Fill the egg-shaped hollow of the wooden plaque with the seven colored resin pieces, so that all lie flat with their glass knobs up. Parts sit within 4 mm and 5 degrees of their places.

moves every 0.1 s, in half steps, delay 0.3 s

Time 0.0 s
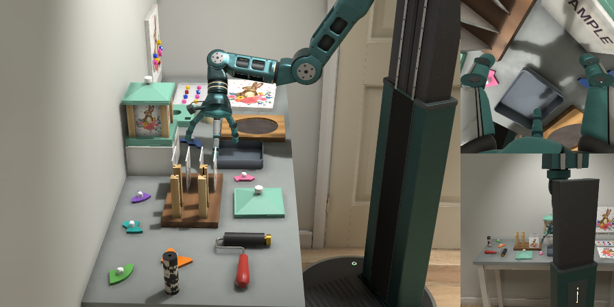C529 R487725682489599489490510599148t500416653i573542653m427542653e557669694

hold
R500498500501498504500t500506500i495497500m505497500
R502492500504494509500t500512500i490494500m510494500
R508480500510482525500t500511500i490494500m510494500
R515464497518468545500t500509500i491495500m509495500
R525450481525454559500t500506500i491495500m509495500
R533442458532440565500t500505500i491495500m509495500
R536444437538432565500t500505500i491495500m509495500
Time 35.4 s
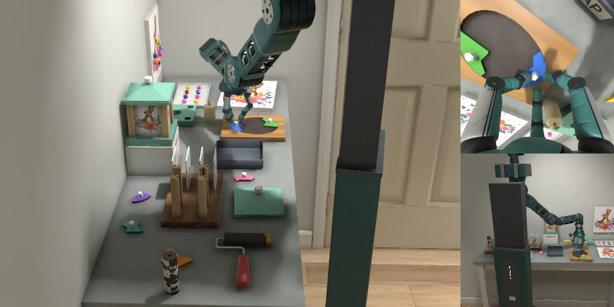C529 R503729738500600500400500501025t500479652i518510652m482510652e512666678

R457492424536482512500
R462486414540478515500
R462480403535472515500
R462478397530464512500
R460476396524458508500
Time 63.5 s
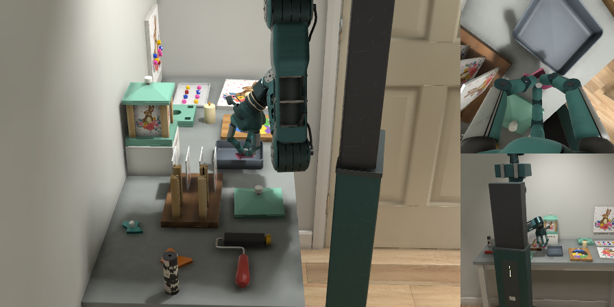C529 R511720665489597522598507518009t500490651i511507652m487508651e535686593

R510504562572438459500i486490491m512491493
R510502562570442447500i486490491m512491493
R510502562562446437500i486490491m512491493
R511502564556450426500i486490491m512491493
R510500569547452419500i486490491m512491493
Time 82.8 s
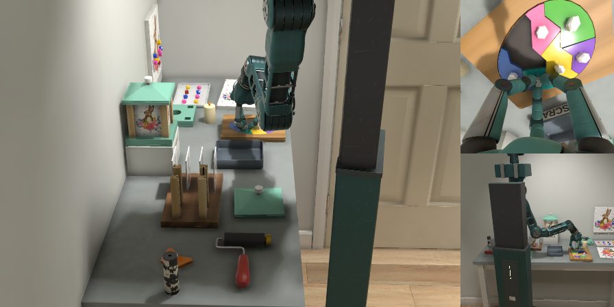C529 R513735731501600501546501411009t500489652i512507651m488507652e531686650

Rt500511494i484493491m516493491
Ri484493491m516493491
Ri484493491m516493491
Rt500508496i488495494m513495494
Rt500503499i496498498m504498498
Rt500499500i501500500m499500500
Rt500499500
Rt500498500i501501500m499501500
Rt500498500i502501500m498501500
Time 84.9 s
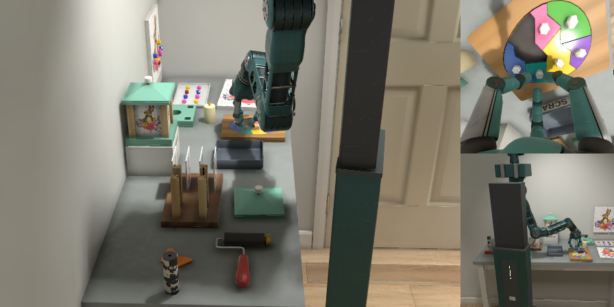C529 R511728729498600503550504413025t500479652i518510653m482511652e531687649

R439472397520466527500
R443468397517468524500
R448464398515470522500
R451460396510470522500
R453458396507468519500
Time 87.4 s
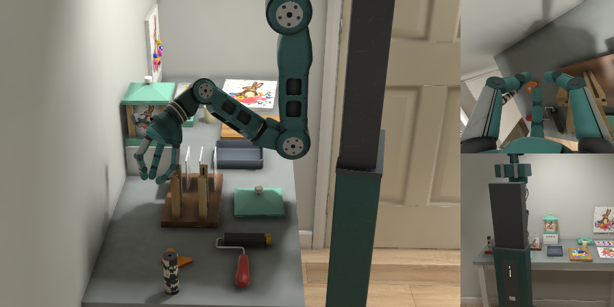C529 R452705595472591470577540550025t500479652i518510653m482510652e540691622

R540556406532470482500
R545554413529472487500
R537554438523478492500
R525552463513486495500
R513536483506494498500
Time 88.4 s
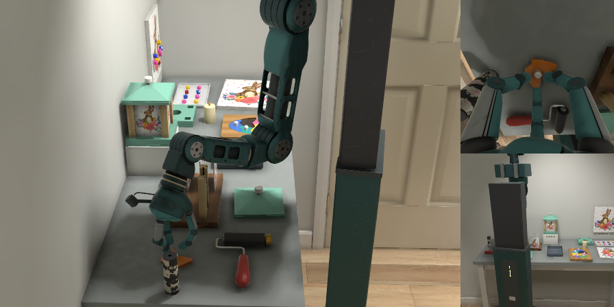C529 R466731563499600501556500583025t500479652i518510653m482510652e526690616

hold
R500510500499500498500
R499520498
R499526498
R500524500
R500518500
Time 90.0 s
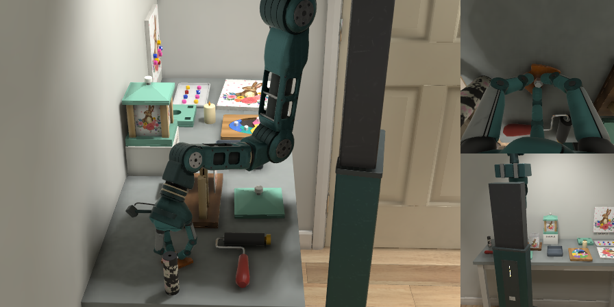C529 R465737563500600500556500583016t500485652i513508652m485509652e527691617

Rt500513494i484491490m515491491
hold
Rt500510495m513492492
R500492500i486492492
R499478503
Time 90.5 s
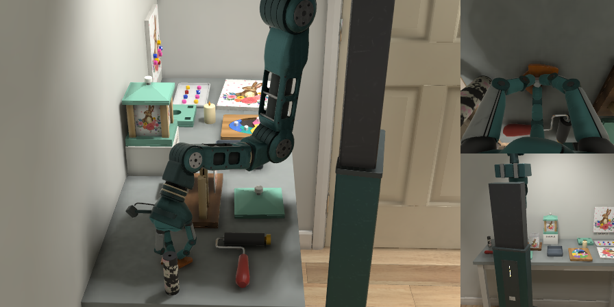C529 R465738563500600500556500583010t500487651i511506651m488507651e527691617

R488454513496504501500
R475432530493510505500
R459426558488518509500
R449432582483524513500
R450436597482524515500
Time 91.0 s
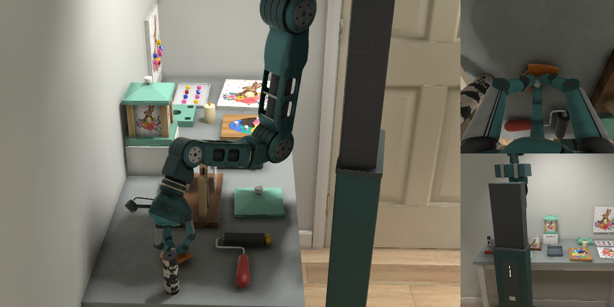C529 R464733564500600499557501582009t500487651i511506651m488507651e527691617

R458438601485522516500
R464440600490522519500
R471444600494520519500
R479448599499516520500
R485452599503516520500
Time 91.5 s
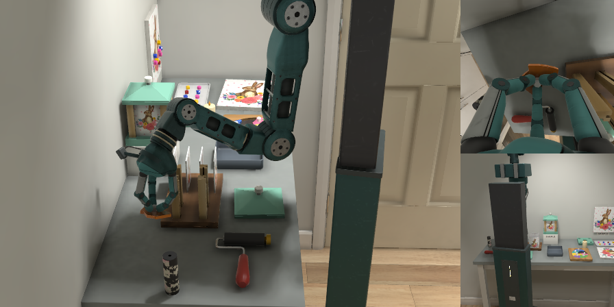C529 R452714585486598485570520568009t500487651i511506651m488507651e529691621

R495456602506514517500
R505462607511512513500
R523476604515510505500
R540490598516508498500
R557502592516504490500
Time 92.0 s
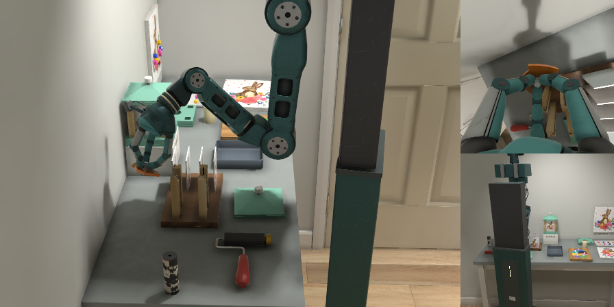C529 R446699613467593487575534556009t500487651i511506651m488507651e531691623

R570510585513502483500
R575512581511504479500
R575510581511506479500m513493493
R568508586508512482500
R558506594506516487500
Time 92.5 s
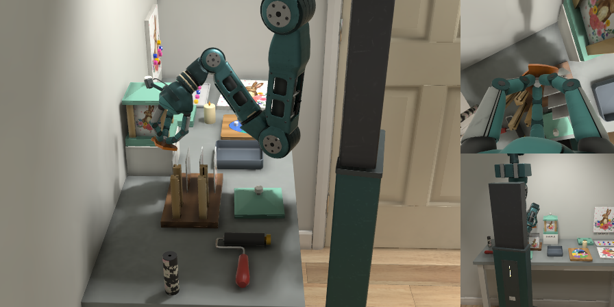C529 R458697640469595501579525556009t500487651i511506651m488507651e532691624

R547508600505522492500
R540512603503526497500
R535520607501526497500
R532530610501524497500
R531538612499522496500
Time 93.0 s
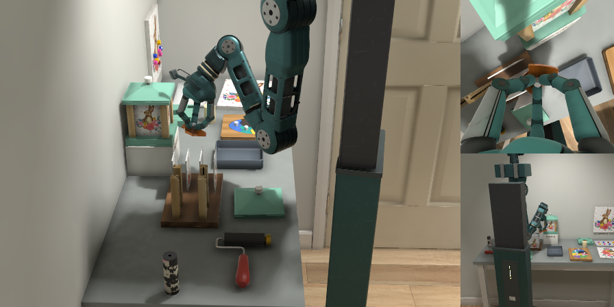C529 R476699664481598511588512546009t500487651i510506651m488507651e530691629

R531546614496522495500
R533550614496520495500
R537550612493518494500i485493491m513493493
R542548610493518492500
R549544610492518490500
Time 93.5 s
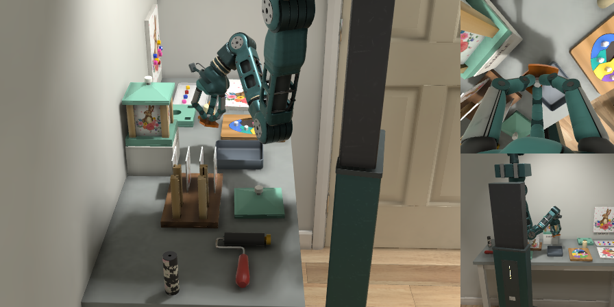C529 R485707694486598512596511526009t500487651i510506651m488507651e529689640

R557536609492518490500i485493491m513494493
R563528607493518492500i485493491
R569522600493518492500i485493491m513494493
R571520589491516493500i485493491m513494493
R558526566493512494500i485493491m513494493
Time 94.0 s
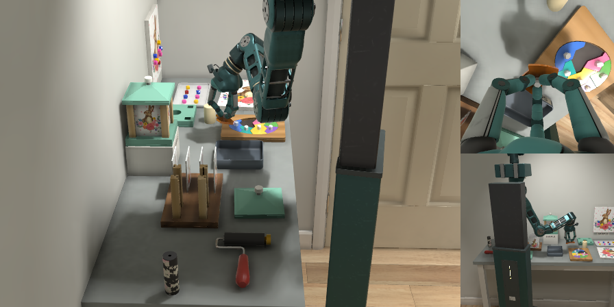C529 R498719724494600506599505509009t500487651i510506651m488507651e529683659

R540532541497508497500i485493491m513494493
R520526518499504498500i485493491m512494493
R506516504501502497500i485493491m512494493
Ri485493491m513494493
R497502499i485493491m512494493
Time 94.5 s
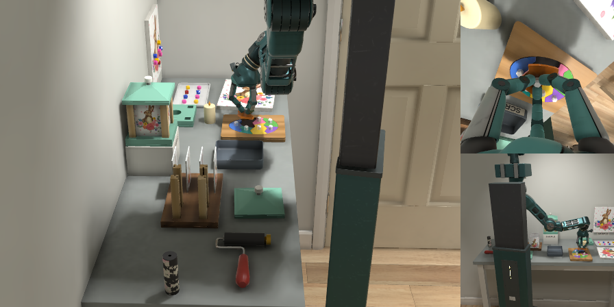C529 R515727744499600499600501496009t500487651i510506651m488507651e534671678

Ri485493491m512494493
Ri485493491m512494493
Ri485493491m512494493
R499500498i485493491m512494493
Ri485493491m512494493
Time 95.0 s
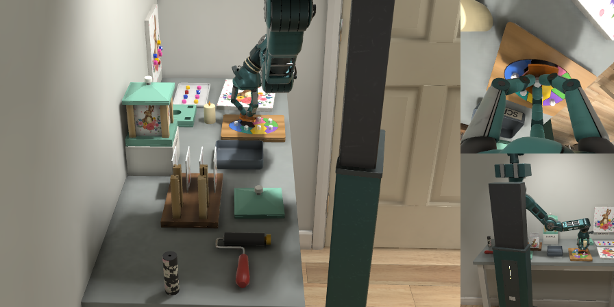C529 R515729745500600500600500495009t500487651i510506651m488507651e534671678

Ri485493491m512494493
R500500500i485494491m512494493
R501502502500506500500i485494491m512494493
R503502501503510501500i485494491m512494493
R502502499503512501500i485494491m512494493
R502504499502512499500i485494491m512494493
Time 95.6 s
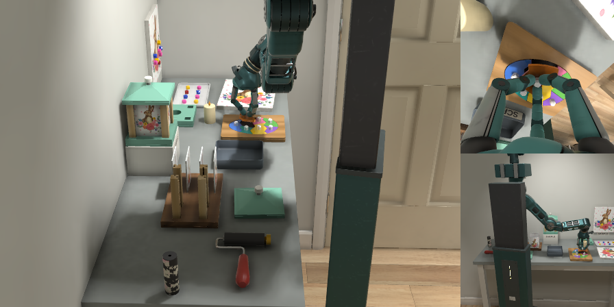C529 R515729745500600500600500495009t500487651i510506651m488507651e534671678

R500506500500508500500t500511494i485494491m512494493
R500512500i485494491m512494493
R500514500i485494491m512494493
R500514500i485494492m512494494
R500510500i485494492m512494494
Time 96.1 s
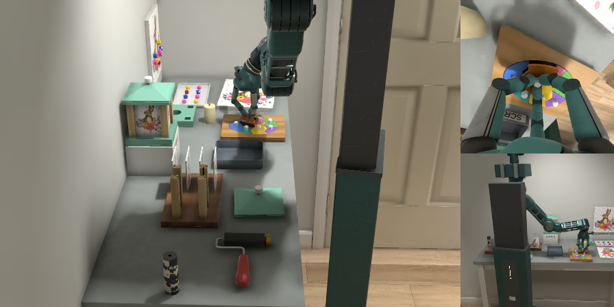C529 R516730745500600501599500485009t500487651i510506651m488507651e534672676

R500508500i485494492m512494494
R500508500t500510495i485494491m513494493
R500508500i485494491m513494493
R500506500i485494491m513494493
R500504500i485494491m513494493
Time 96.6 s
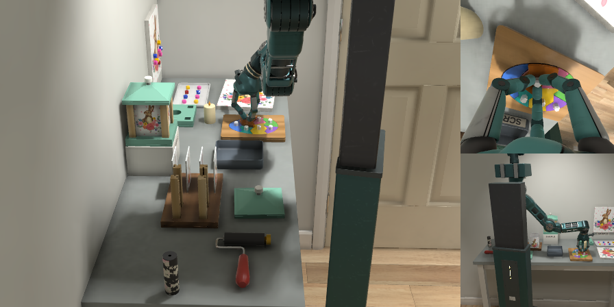C529 R516733745500600501599500485009t500488651i510506651m488507651e534672676

R500504500i485494491m513494493
Ri485494491m513494493
Ri485494491m513494493
Ri485494491m513494493
Ri485494491m513494493
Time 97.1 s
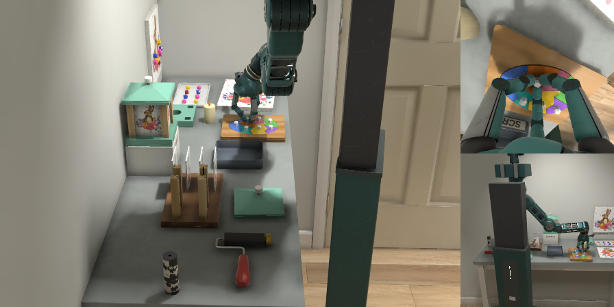C529 R516735745500600501599500485009t500487651i510506651m488507651e534672676

Ri485494491m513494493
Ri485494491m513494493
Ri485495491m513494493
Rt500508496i488496494m510496495
Rt500503499i496499498m503498499
Rt500499500i501500500m499500500
Rt500499500m499501500
Rt500498500i501501500m498501500
Rt500498500i502501500m498501500
Rt500497500i503501500m498501500
Rm498501500
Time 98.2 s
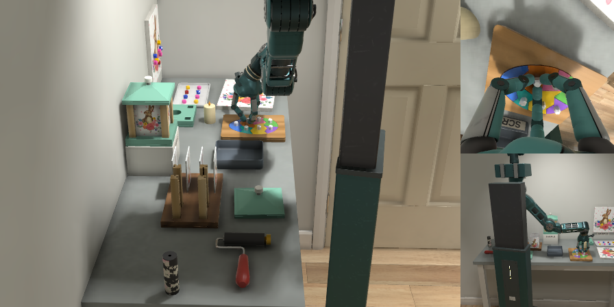C529 R516735745500600501599500485014t500485652i513507652m486508651e534672676

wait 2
R500498500
R500486500
R499470498t500497500i503502500m498501500
R501448496504500501500t500491501i509505501m492505501
R502430493509500501500t500485501i513508501m487507501
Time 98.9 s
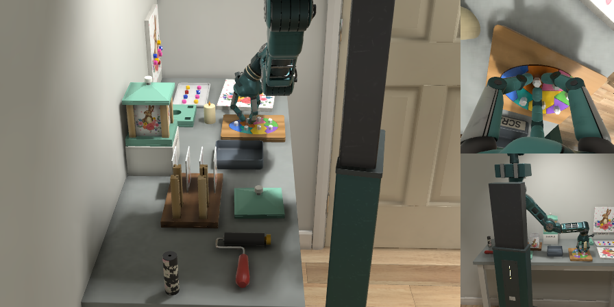C529 R516735745500600501599500485019t500482652i515509652m484509651e534672676

R504426482520500503500t500483501i515509501m485509501
R504430471534500505500t500488500m490506500
R506436457545500507500
R507440450554500508500
R507454455548500508500
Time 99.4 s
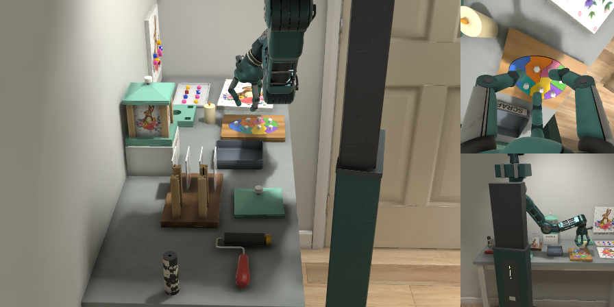C529 R516718743498599513599504486052t500465653i529517653m470517653e535676671

R503474473530500506500
R503490490514500503500
R500500500504500501500
hold
hold
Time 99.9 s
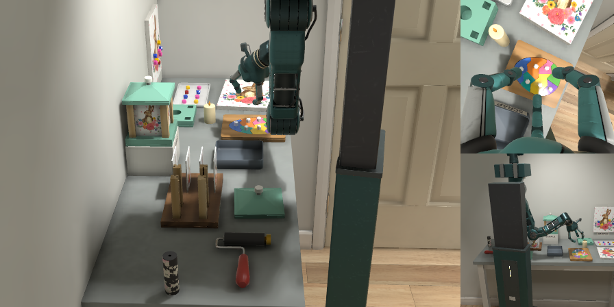C529 R517706734492587548598515489060t500461652i533519653m467519652e536688646

hold
hold
hold
hold
hold
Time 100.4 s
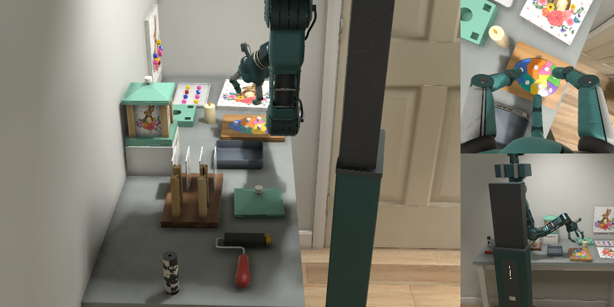C529 R517706734492587549598515489060t500461652i533519653m467519652e536688645

hold
hold
hold
hold
hold
hold
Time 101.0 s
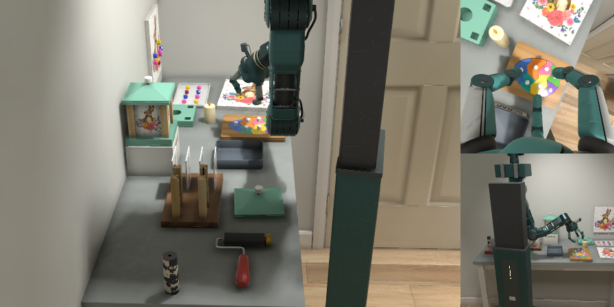C529 R517706734492587549598515489060t500461652i533519653m467519652e536688645

hold
hold
hold
hold
hold
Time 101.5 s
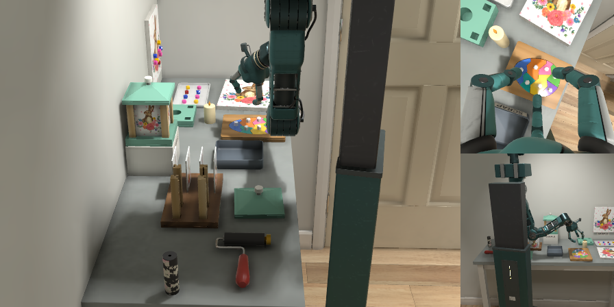C529 R517706734492587549598515489060t500461652i533519653m467519652e536688645

hold
hold
hold
hold
hold
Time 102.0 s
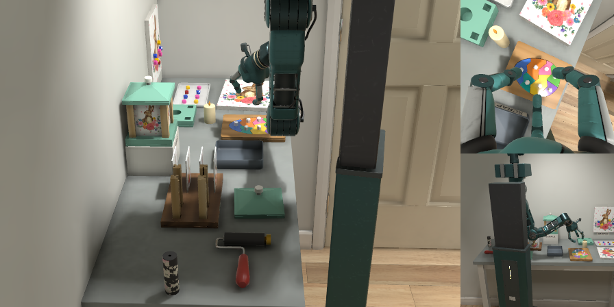C529 R517706734492587549598515489060t500461652i533519653m467519652e536688645

done
